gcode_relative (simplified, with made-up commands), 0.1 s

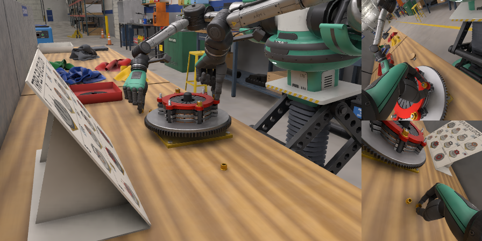R 532 -240 17, -1 0 -100, 50 87 0, 0, tips 15 36 124, 16 59 126, 6 44 67, -9 40 59, -21 40 53. L 379 43 121, -1 0 -100, 24 97 0, 9, tips 15 -30 125, 15 -64 125, 6 -44 72, -10 -40 65, -22 -39 58. Base. Camera 796 820 342, -35 -88 -32, -93 37 -1

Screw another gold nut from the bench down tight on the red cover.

T1 G91 G1 X0.1 Y0.0 Z3.7 A0.0 B0.0 C0.0 S0.0
T1 M100 (middle) 0.0 0.1 -1.4
T1 M100 (little) -0.5 0.9 -0.9
T2 G91 G1 X-0.1 Y-0.3 Z0.4 A-0.1 B0.0 C7.9 S9.3
T2 M100 (middle) 0.0 -0.1 1.6
